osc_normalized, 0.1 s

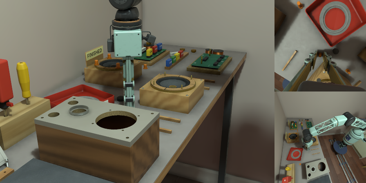R 1095 116 875, 0 1 -100, 49 -87 -1, 29. Camera 614 1003 1316, 42 -83 -38, -90 -45 -2

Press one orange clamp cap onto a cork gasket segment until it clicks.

[0.000, 0.000, 0.000, 0.000, 0.000, 0.000, 0.91]
